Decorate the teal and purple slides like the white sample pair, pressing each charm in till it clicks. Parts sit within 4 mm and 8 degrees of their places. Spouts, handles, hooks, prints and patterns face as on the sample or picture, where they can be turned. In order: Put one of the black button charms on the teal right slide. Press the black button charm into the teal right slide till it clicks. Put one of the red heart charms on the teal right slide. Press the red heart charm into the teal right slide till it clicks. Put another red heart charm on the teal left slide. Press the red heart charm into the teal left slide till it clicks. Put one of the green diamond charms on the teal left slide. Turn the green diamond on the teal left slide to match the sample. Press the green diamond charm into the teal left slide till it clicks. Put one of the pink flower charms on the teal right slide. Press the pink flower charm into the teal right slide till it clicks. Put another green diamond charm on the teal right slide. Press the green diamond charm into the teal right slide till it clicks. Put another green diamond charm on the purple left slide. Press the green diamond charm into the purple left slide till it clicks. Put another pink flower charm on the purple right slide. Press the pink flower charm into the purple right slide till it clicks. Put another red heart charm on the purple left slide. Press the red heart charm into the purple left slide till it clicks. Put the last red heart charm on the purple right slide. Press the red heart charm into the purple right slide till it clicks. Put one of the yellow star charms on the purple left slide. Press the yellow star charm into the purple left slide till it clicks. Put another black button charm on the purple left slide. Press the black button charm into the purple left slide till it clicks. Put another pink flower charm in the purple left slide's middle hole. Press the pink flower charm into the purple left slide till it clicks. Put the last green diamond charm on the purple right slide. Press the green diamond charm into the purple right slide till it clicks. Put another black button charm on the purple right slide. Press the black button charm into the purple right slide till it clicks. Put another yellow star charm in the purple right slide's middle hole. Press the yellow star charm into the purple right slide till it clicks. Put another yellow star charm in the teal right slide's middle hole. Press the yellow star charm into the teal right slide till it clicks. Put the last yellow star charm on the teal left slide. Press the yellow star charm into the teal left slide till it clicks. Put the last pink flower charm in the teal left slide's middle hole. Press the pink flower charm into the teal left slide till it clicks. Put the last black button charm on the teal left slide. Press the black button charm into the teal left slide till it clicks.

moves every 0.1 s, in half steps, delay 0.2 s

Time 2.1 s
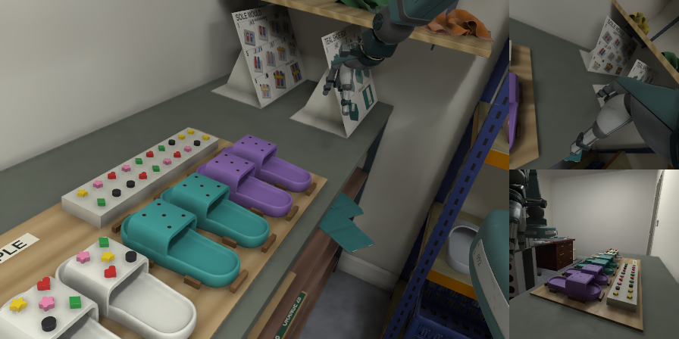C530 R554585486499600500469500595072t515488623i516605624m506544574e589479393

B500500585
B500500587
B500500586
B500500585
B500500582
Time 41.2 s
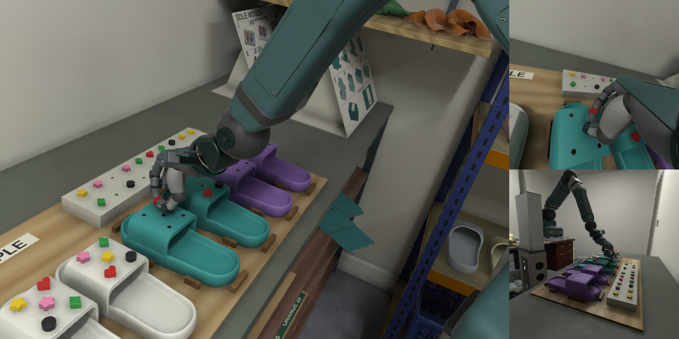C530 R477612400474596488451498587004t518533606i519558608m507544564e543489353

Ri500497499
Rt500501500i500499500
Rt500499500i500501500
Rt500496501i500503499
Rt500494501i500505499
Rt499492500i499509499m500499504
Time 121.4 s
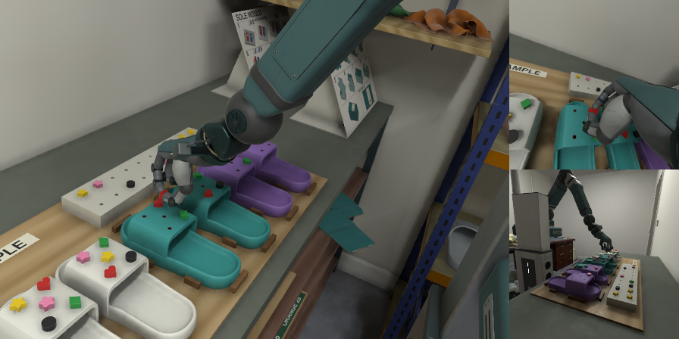C530 R482604397480597489444498583003t518533606i518558608m507545564e553483352

B439502472
B437502470
B438502472
Rt499501499 B444501476
B454501480
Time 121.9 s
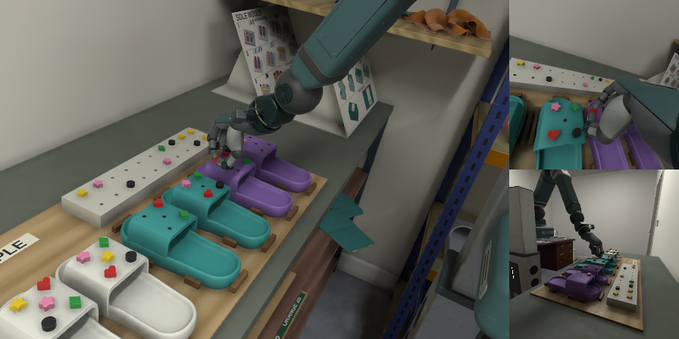C530 R504604436479597491452498588003t518533606i518558608m507545564e571483384

B466501485
B480500491
hold
hold
hold
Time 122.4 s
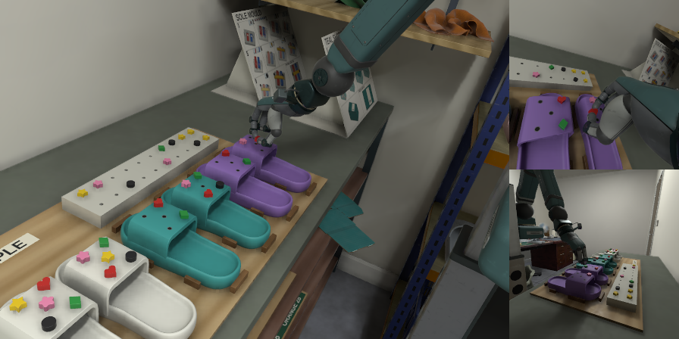C530 R520604458478597492457498590003t518533606i518558608m507545564e581483400

hold
hold
hold
hold
R520500520500506500500
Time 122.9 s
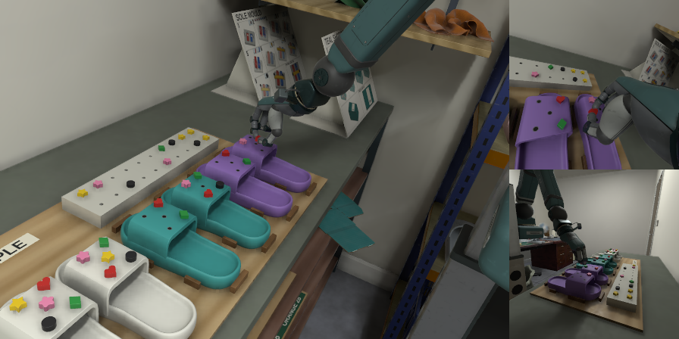C530 R519604458478597492457498590003t518533606i518558608m507545564e581483399

R538502538500510500500
R537510536500510500500
R524520525
R512516512
hold
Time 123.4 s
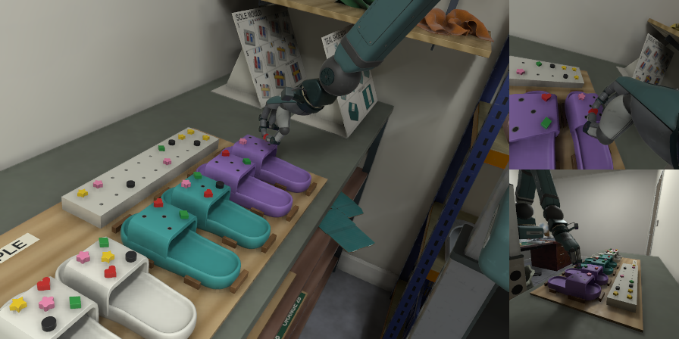C530 R525606464478597493462498593003t518533606i518558608m507545564e582485403

R503500503500500500500
hold
hold
hold
hold
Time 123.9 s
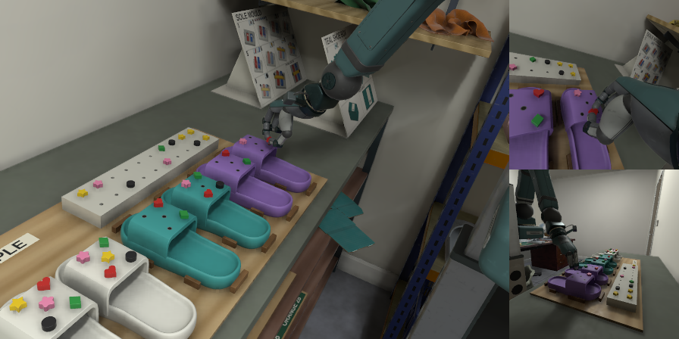C530 R526607465478597493463498593003t518533606i518558608m507545564e583485404

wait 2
R485508496500496500500
R474516491501492497500
R480520494
R492516497500498500500
R497514499
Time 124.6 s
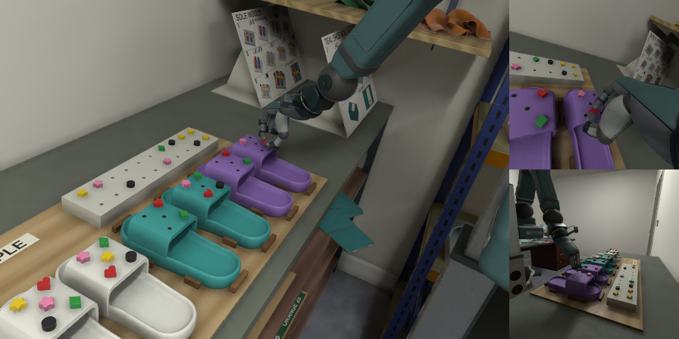C530 R523610464480598493460498591003t518533606i518558608m507545564e580487404

R499512498
hold
R500504500
hold
hold
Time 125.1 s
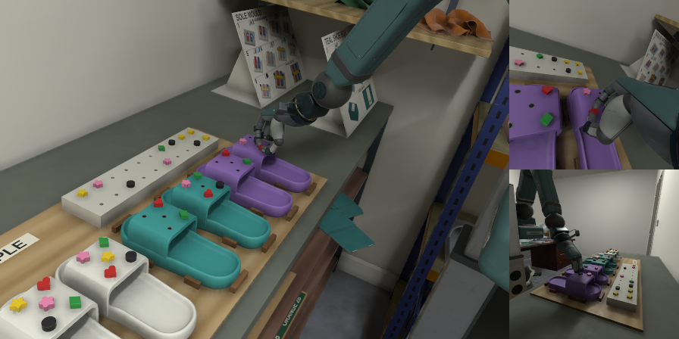C530 R522612464479598493460498591003t518533606i518558608m507545564e579489405

hold
Rt500501500i501497499
Rt501500500i500499500
Rt500498500i500502500
Rt499496500i499504499
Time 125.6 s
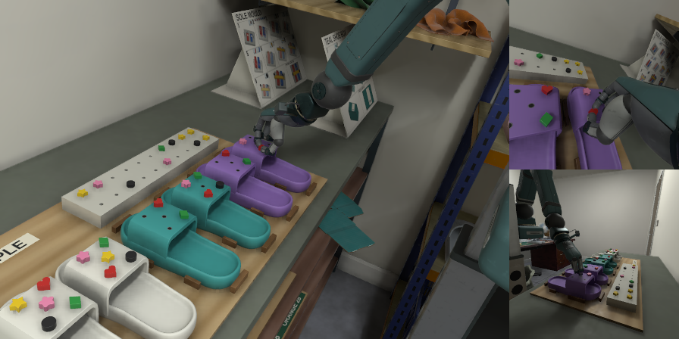C530 R522613464479598493460498591003t518533606i518558608m507545564e579489405

Rt499492501i499509499m500499502
Rt499493501m500499505
Rt500498500m500500506
Ri500501500m500500506
R500492500497500499500m499500505
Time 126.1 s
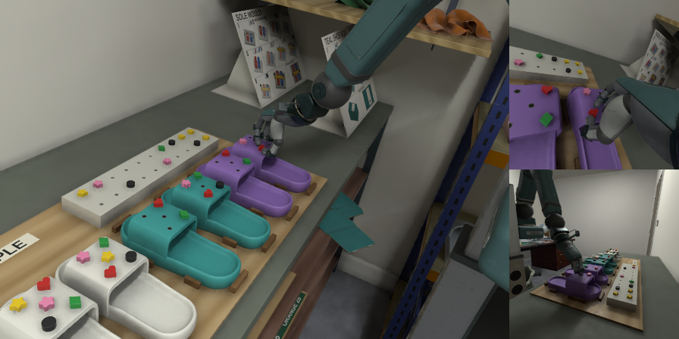C530 R522613464479598493460498591015t517525607i517567608m507543567e579489405

R500478500494500496500
R506474489491500495500m500500502
R516486471491500493500m500500501
R516498467493500494500
R507500482497500497500
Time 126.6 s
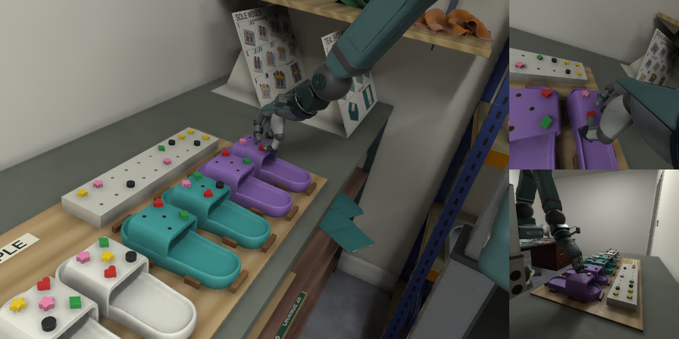C530 R523609462482598489460503592014t518527607i517567608m506543574e581486403

R502500495
hold
hold
hold
R500506500499500498500
R500516500497500497500
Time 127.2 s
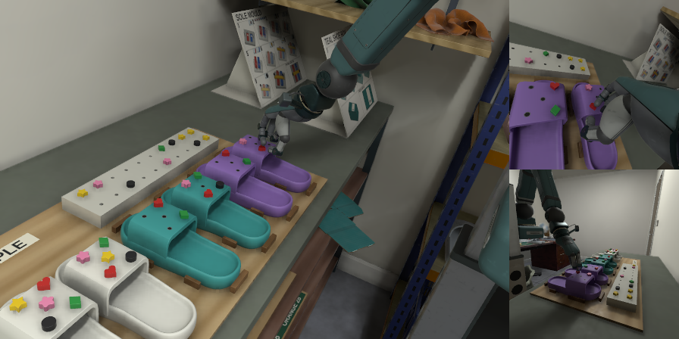C530 R525609458484598486460506591014t518527607i517567608m506543574e581485402

R498534501492500492500
R500546500486500489500
R500546496486498489500
R502534490492500492500
R505504487501500502500i498508510
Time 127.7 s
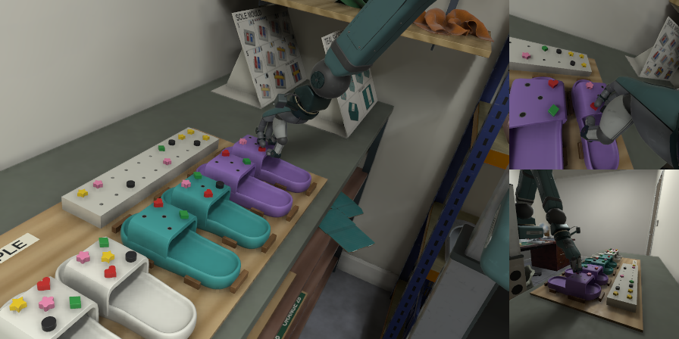C530 R525612460488598482460512591010t518527607i519561600m506543574e579488404

R502476488508500508500i497509511
R482470503509494505500i497508509
R457476525508488499500i498504503
R437490545507484495500i500498498
R424498555508482494500i501497496
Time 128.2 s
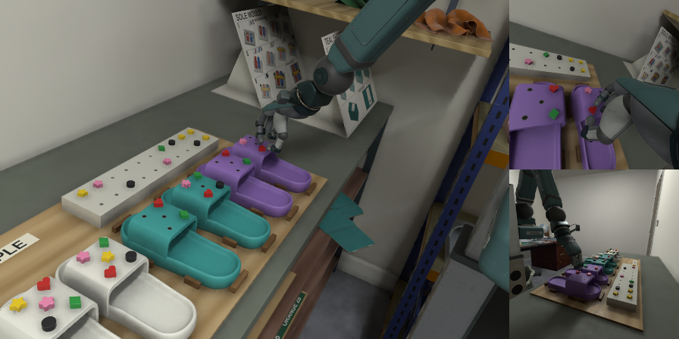C530 R521607461486598487456505590015t517527607i516571612m506543574e580486402

R421502558508482494500
R422508556508482494500
R423516558509484496500
R424524557509484496500
R436534548509484496500
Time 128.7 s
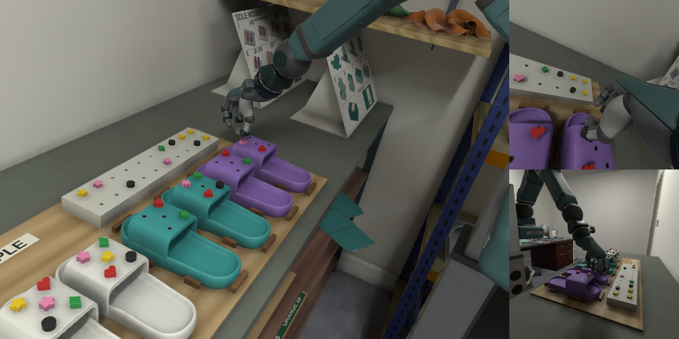C530 R502609477494600492442503582014t518527607i517568608m506543574e571500409

R449544538511484495500
R468544522512484497500
R483536512510486498500
R495520504506492499500
hold
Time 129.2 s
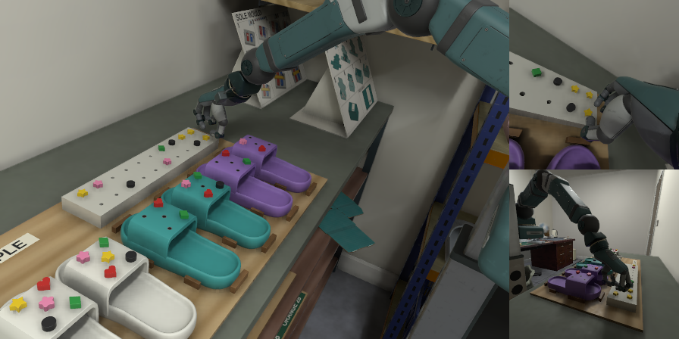C530 R490618485499600500432499573014t518527607i517568608m506543574e565518413

hold
R500500500
hold
R500500500500500500500
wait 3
R498514501t500504500i501495500
R498526501
